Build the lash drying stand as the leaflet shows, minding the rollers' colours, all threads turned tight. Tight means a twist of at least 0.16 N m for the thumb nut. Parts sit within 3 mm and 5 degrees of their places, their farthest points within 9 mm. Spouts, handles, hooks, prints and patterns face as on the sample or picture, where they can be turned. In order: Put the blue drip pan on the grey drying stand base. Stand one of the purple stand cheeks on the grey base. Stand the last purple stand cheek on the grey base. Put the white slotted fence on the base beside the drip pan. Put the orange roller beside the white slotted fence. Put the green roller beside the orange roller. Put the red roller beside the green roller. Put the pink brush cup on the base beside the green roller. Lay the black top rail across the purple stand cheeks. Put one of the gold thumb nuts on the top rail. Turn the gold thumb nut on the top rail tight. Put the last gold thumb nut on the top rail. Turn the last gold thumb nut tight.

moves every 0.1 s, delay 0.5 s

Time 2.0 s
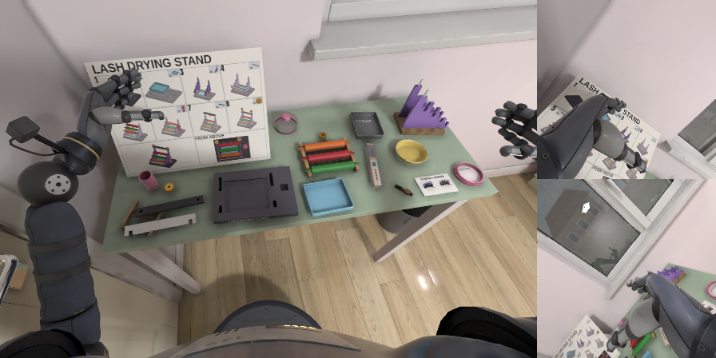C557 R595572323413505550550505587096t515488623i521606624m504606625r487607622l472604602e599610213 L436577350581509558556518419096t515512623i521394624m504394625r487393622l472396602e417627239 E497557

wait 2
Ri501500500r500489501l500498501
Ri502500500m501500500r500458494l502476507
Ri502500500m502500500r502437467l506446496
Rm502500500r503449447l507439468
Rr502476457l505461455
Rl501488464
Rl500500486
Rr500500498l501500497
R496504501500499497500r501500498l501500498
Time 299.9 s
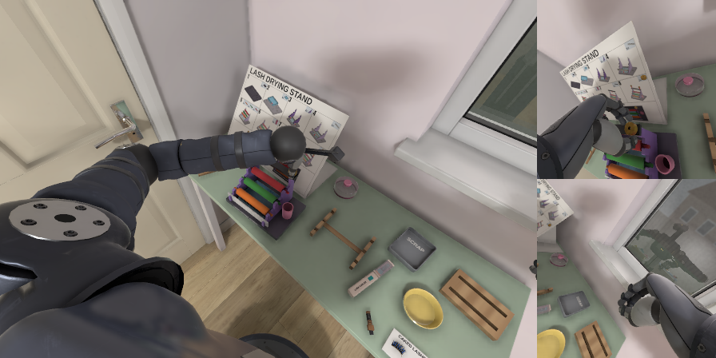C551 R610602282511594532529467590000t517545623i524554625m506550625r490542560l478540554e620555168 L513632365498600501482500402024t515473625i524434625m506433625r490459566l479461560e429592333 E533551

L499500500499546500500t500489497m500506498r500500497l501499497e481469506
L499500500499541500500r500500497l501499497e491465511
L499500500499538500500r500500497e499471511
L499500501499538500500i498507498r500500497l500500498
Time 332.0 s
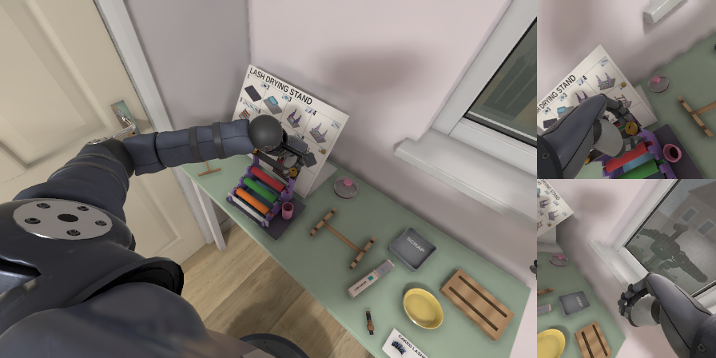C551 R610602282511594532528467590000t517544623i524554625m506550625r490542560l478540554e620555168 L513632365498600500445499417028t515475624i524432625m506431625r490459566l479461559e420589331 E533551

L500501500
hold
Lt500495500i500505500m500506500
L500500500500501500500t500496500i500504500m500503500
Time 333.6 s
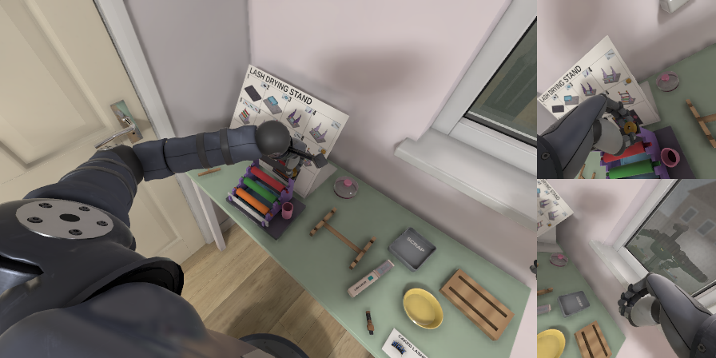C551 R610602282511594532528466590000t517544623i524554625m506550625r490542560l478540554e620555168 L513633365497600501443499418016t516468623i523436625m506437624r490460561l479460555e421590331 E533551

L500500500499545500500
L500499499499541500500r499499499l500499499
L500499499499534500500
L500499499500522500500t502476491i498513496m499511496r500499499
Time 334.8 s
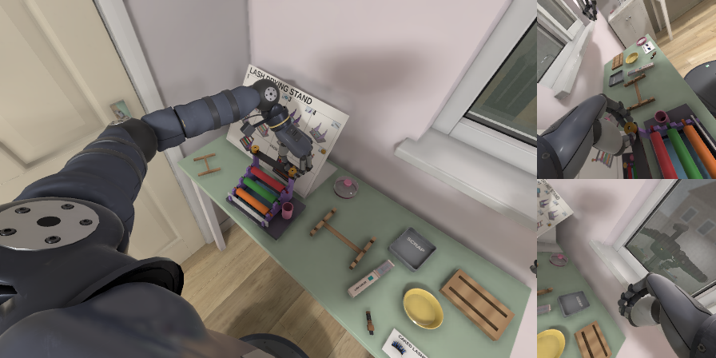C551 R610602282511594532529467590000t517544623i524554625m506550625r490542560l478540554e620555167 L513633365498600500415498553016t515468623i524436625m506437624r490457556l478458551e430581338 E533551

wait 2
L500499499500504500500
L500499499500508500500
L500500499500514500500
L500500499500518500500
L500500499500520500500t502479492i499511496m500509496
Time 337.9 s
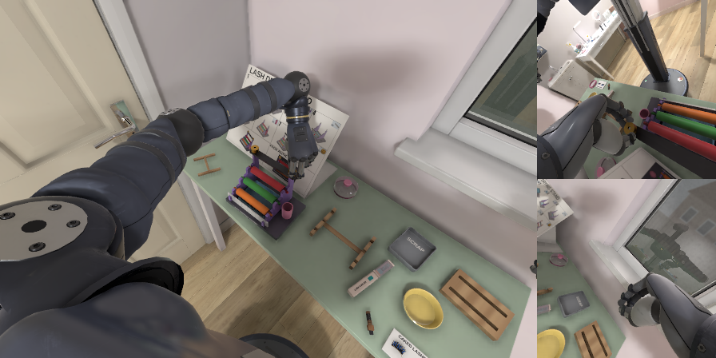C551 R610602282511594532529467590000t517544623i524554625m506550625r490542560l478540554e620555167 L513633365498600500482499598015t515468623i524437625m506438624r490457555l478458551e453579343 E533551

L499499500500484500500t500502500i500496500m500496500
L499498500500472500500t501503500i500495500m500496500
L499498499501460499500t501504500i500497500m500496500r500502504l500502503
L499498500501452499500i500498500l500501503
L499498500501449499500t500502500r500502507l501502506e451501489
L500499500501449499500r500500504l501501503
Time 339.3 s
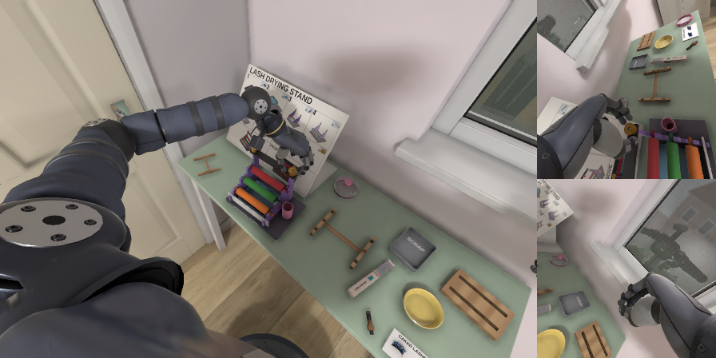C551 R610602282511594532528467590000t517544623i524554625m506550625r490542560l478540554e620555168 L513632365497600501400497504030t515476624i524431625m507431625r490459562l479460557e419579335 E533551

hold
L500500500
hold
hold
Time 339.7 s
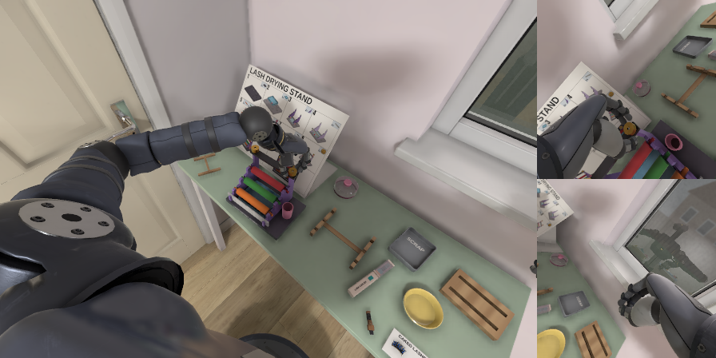C551 R610602282511594532529467590000t517544623i524554625m506550625r490542560l478540554e620555168 L513632365498600501416499445030t515476624i523431625m507431626r490459565l478460559e417588329 E533551

hold
L500501499
hold
hold
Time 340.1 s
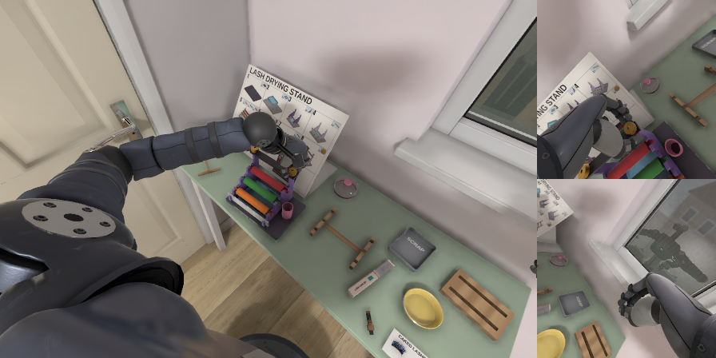C551 R610602282511594532528467590000t517544623i524554625m506550625r490542560l478540554e620555168 L513632365498600501424499435030t515476624i523431625m507431626r490460566l479461559e418590329 E533551

L500501500
hold
L500500500t500498501i500502501m500504500
Lt500489501i500510501m500511500
L500500500t500489500i500511500m500506500
Lt500498499i500501499m499502499
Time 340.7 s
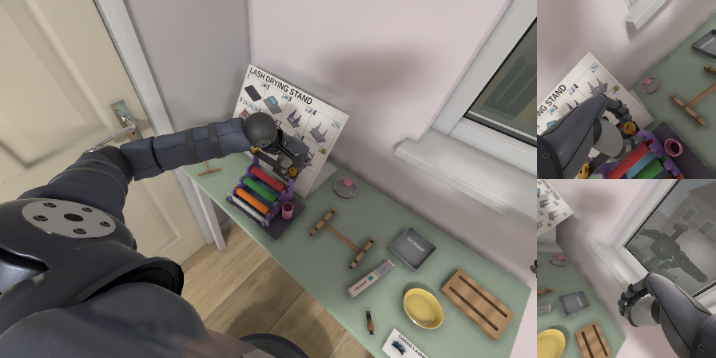C551 R610602282511594532528467590000t517544623i524554625m506550625r490542560l478540554e620555168 L513633365498600501424499436030t515476624i523431625m507431626r490460566l479461559e418590329 E533551

Lt501491495i499502497m499505496r500500498l500499499
Lt502480492i498507496m499510495r500500497l500500497
Lt502480493i499509497l501500497
Lt502480493i499510497m500512495r500500497l501500497
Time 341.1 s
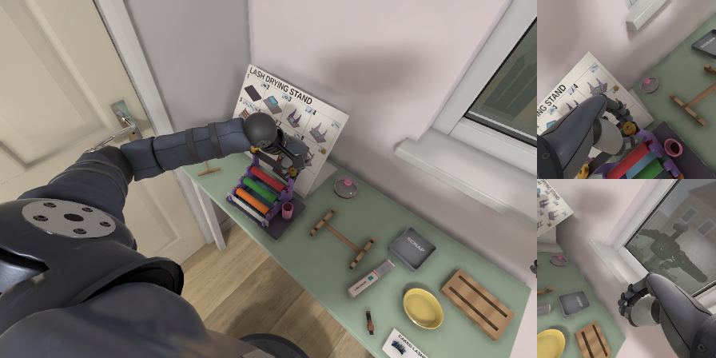C551 R610602282511594532529467590000t517544623i524554625m506550625r490542560l478540554e620555168 L513633365498600501424499436020t515471625i524436626m507435627r490460566l479461559e417590329 E533551

Lt502480493i499511497r500500497
Lt502479492i498511497m500513495l500500498
Lt502478492i498511497m499513495r500500497l500500498
Lt502477491l500500498
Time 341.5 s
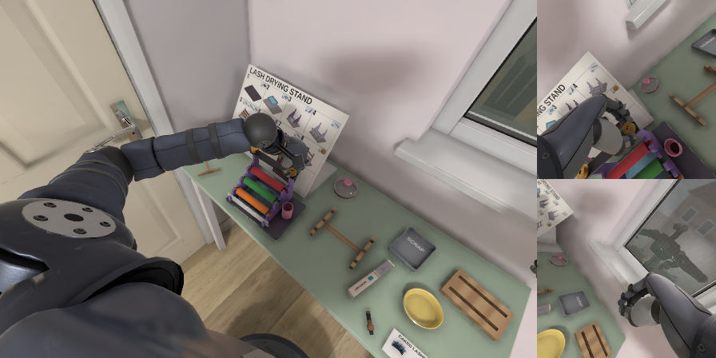C551 R610602282511594532529467590000t517544623i524554625m506550625r490542560l478540554e620555167 L513633365498600500424499436017t515468623i523436624m506436625r490460564l479461557e418590329 E533551

Lt502476491i498512496r500499497l500499498
Lm500513494l500499498
Lt502475490m500514494
Li498513496r499499499l500499499
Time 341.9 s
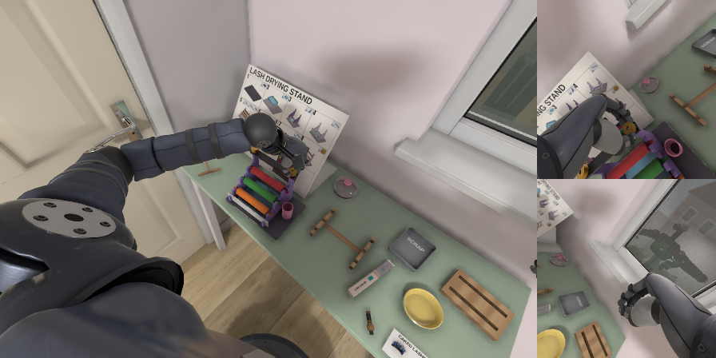C551 R610602282511594532529467590000t517544623i524554625m506550625r490542560l478540554e620555167 L513633365498600501424499436016t515468623i524437625m507436625r490460561l479461555e417590329 E533551

Lt502474489
hold
Lt503473488i498514495m499515493r500499499l500499499
Lt503472488
L499499500m499516493r500499499
Lr500499499
hold
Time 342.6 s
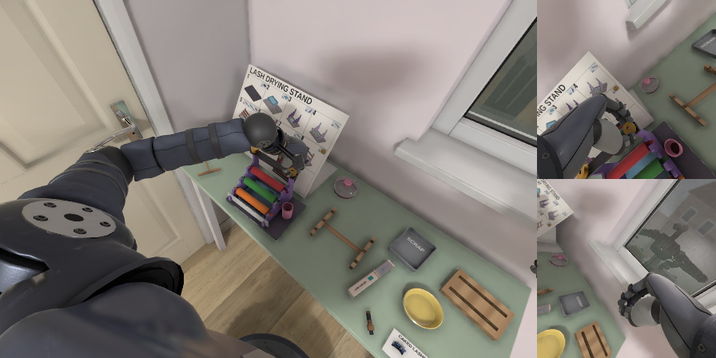C551 R610602282511594532529467590000t517544623i524554625m506550625r490542560l478540554e620555167 L513633365498600501424499436016t515468623i523437625m506436625r490459557l478459551e418590329 E533551

L500499500
hold
L500499500500502500500
L500499500500505500500
L500499500500510500500
L499499500500515500500
L499499500500519500500
L500499500500520500500t500471487i498515494
L500499500499520500500
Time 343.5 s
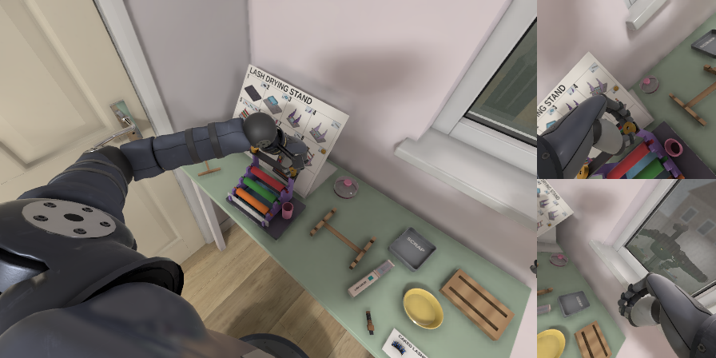C551 R610602282511594532529467590000t517544623i524554625m506550625r490542560l478540554e620555167 L513633365498600501423499436016t515468623i524437625m506437625r490457556l478458550e417590329 E533551

L500499500499520500500
L500499500500517500500
L500498499500513500500
L500498499500509500500
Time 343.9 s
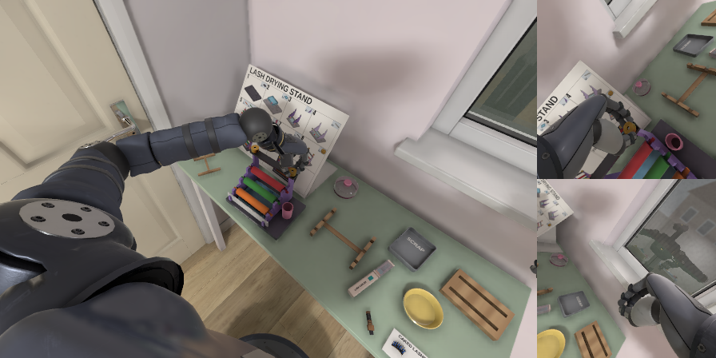C551 R610602282511594532529467590000t517544623i524554625m506550625r490542560l478540554e620555167 L513633365498600501413499451015t517468623i524437625m506437625r490457556l478458550e416587329 E533551

hold
L500499499t498471488m500514494
L500499499500501500500
hold
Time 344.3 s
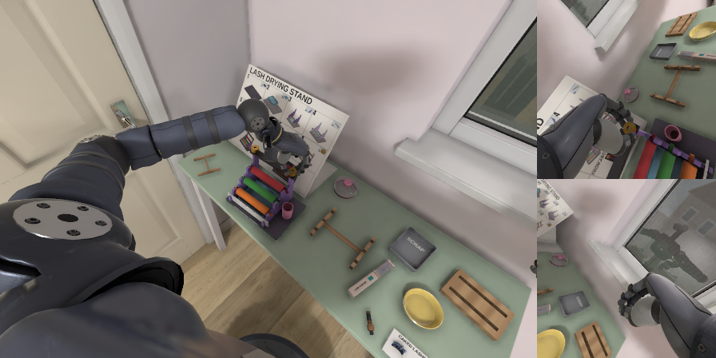C551 R610602282511594532529467590000t517544623i524554625m506550625r490542560l478540554e620555167 L513633365498600501402498481015t517468623i524437625m506438625r490457556l478458550e417586331 E533551

hold
L500499499500504500500
L500499499500509500500
L500499500499513500500
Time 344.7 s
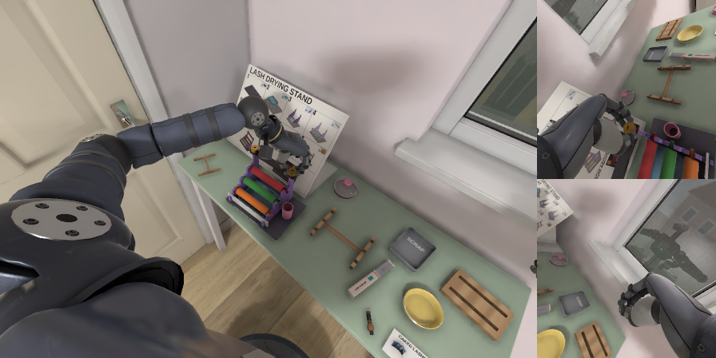C551 R610602282511594532528467590000t517544623i524554625m506550625r490542560l478540554e620555167 L513633365498600501401498488015t517468624i524437625m506438625r490457556l478458550e418585331 E533551

L500499500499516500500
L500499500500514500500
L500499499500511500500
Lt497471487
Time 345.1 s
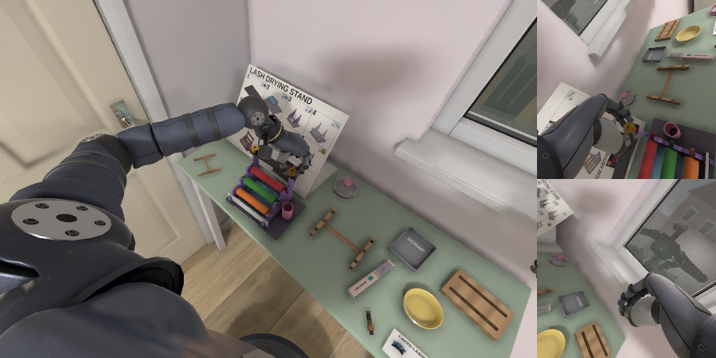C551 R610602282511594532529467590000t517544623i524554625m506550625r490542560l478540554e620555167 L513633365498600501400498491015t517468624i524437625m506438625r490457556l478458550e418585331 E533551

L500499499500502501500
hold
L500499500500501500500
Lt495472487i497514495m500514493
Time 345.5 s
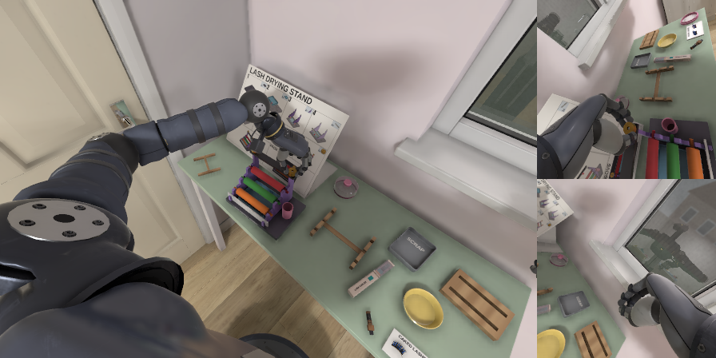C551 R610602282511594532529467590000t517544623i524554625m506550625r490542560l478540554e620555167 L513633365498600501401498511015t517468624i524437625m506438625r490457556l478458550e421586333 E533551

L500499499
hold
L500499500500503500500
L500499500500506500500
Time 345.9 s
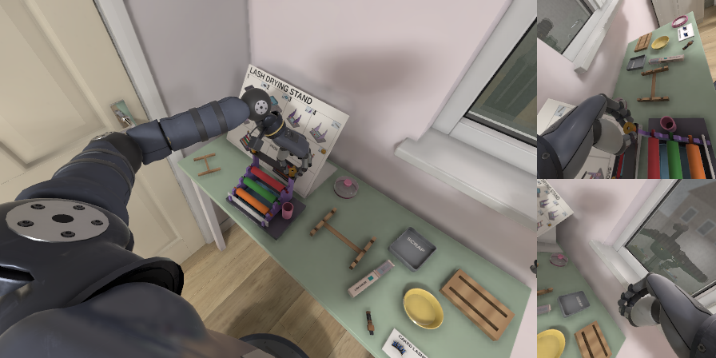C551 R610602282511594532528467590000t517544623i524554625m506550625r490542560l478540554e620555167 L513633365498600501401498516015t518468624i524438624m505438625r490457556l478458550e422586333 E533551

L500499499500507500500
L500499499500507500500
L501499499500505500500t494472487
hold
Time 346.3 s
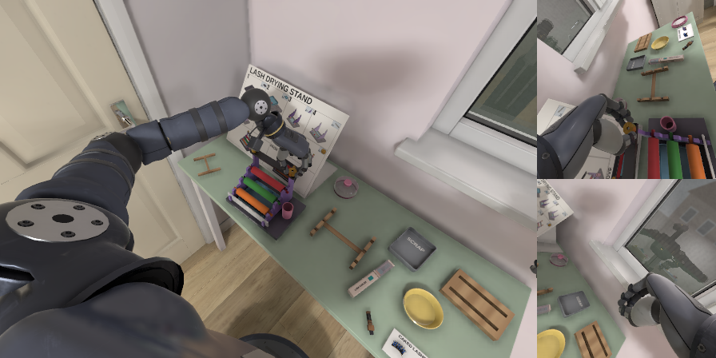C551 R610602282511594532528467590000t517544623i524554625m506550625r490542560l478540554e620555167 L513633365498600501402498517015t517467623i524438625m505437625r490457556l478458550e422586333 E533551

hold
L500499500500504500500
L500499500500506500500
L500499500500507500500t493472487m501515493
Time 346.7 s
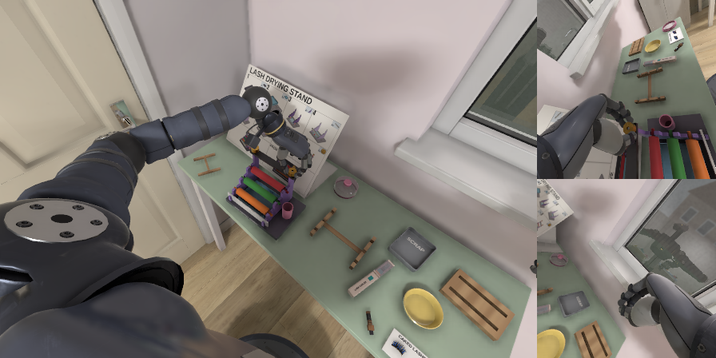C551 R610602282511594532529467590000t517544623i524554625m506550625r490542560l478540554e620555167 L513633365498600501403498526015t517467623i524438625m505437625r490457556l478458550e423586334 E533551

L500499500500507501500
L500499500500505501500i498510496m500517492
hold
hold
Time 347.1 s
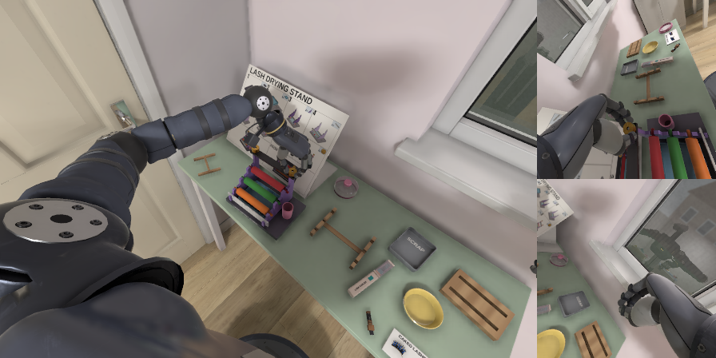C551 R610602282511594532528467590000t517544623i524554625m506550625r490542560l478540554e620555168 L513633365498600501405498530015t517468623i524438625m505437625r490457556l478458550e424586334 E533551

Lt496479492i499507498m499513495
Lt498493498i500503500m500505499
Lt500501500i500499500m500499500
Lt500502500i500498500m500498500
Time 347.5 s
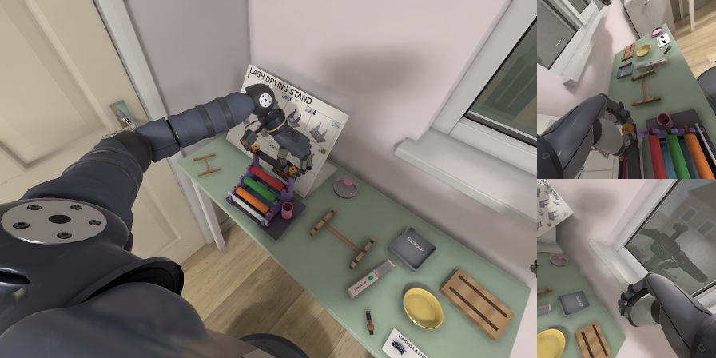C551 R610602282511594532529467590000t517544623i524554625m506550625r490542560l478540554e620555168 L513633365498600501407498537014t515467623i523440624m507435625r490457556l478458550e426586335 E533551

Lt499503499i500497499m500497499
Lt499503500i500496500m500496500
Lt499505500i500494500r500500503l500502504
Li500494501m500499500r500501503l500501503
Lt500503501i500497501r500502507l501502506
Lr500501504l501501503
Lr500501503l500500502
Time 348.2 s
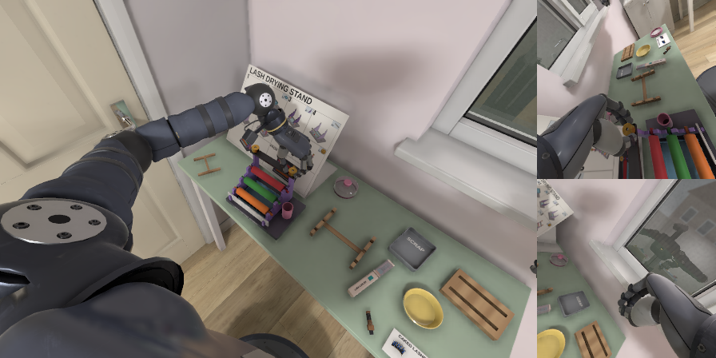C551 R610602282511594532529467590000t517544623i524554625m506550625r490542560l478540554e620555168 L513633365498600501407498537021t516471624i523437624m507433626r490457556l478458550e426586335 E533551

Lr500500502l500500502
hold
Rt500501500 L500499500r500500502
Rt500495501i500503501m501505500r500499501l500500501 L500492500r500500502l501500502
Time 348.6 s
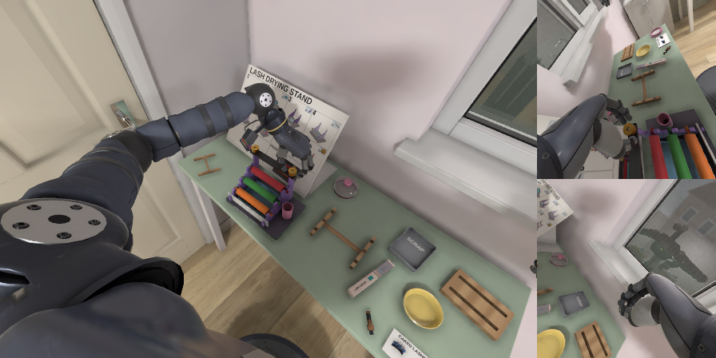C551 R610602282511594532529467590000t517544623i524554625m506550625r490542560l478540554e620555168 L513633365498600501407498537030t515475624i523431625m507430625r490459560l478460554e426586335 E533551

Rt500483502i500513501m501516501r500500502l500499504 L498483499r500500502
Rt500476501i501517500m501523500r500500502 L493476494
Rt500480500i499516500m500519500r500500502l501499504 L487473489
Rt499489499r500500502 L479476484
L472482480
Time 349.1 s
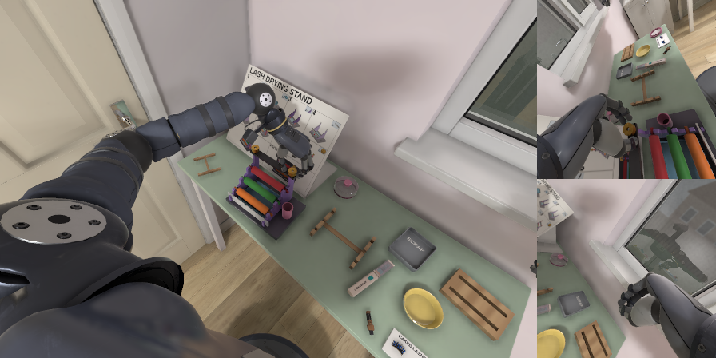C551 R610602282511594532529467590000t517544623i524554625m506550625r490542560l478540554e620555168 L513633365498600501407498537030t515476625i523431625m507431625r490459564l478461558e426586335 E533551

Rr500500502 L470485477
L470484477
Rt499499501r500499501 L471484477
Rr500499501 L472485478
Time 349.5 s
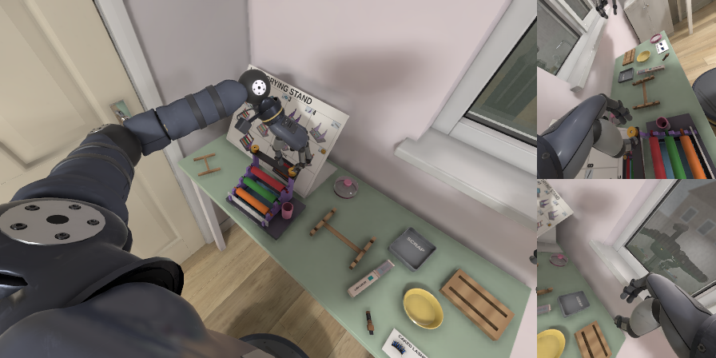C551 R610602282511594532529467590035t517522624i524572626m507572626r490541563l479539559e620555168 L509622362498600501407498537030t515476625i523431625m507431625r490459566l479461559e422582335 E533551

L478488483
L484492488
L492496494
hold
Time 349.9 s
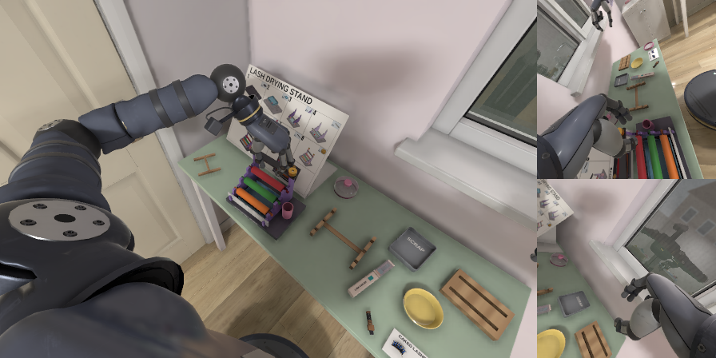C551 R610602282511594532528467590039t516519624i523574626m506574626r490541565l479539560e620555167 L496615352498600501407498537030t515476625i523431625m507431625r490459566l479461559e408576330 E533551

hold
hold
hold
hold
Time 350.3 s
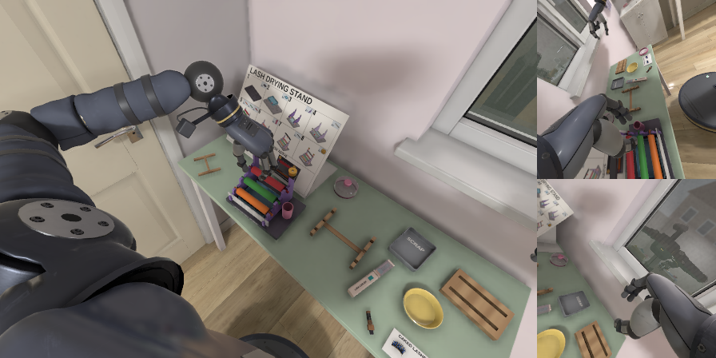C551 R610602282511594532528466590040t515519625i523574626m506574626r490540566l479539560e620555168 L487610345498600501407498537030t515476625i523431625m507431625r490459566l479461559e396567324 E533551

hold
hold
hold
hold
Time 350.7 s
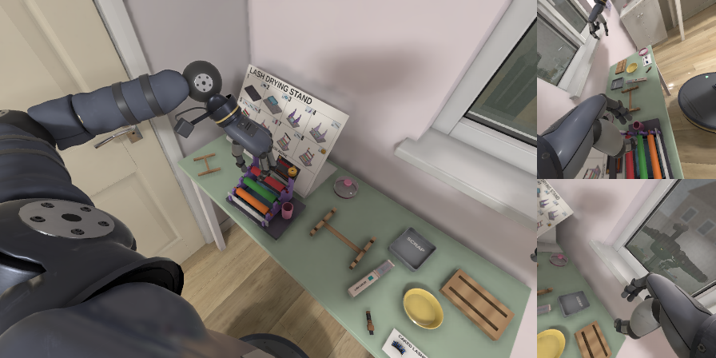C551 R610602282511594532529467590040t515519625i523574626m506574626r490540566l479539560e620555167 L487610345498600501407498537030t515476625i523431625m507431625r490459566l479461559e396566324 E533551

hold
hold
hold
hold
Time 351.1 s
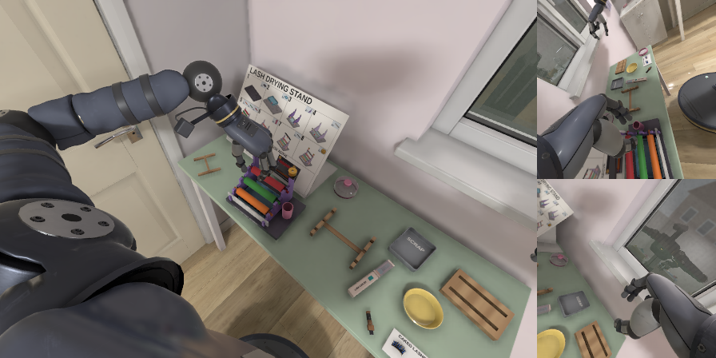C551 R610602282511594532529467590040t515519625i523574626m506574626r490540566l479539560e620555168 L487610345498600501407498537030t515476625i523431625m507431625r490459566l479461559e396567324 E533551

hold
hold
hold
hold
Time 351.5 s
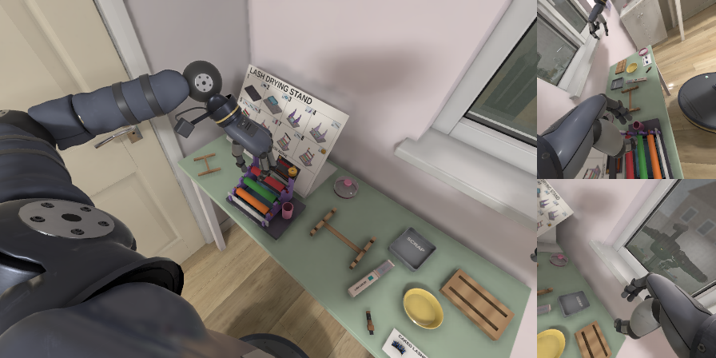C551 R610602282511594532528467590040t515519625i523574626m506574626r490540566l479539560e620555168 L487610345498600501407498537030t515476625i523431625m507431625r490459566l479461559e396567324 E533551

done
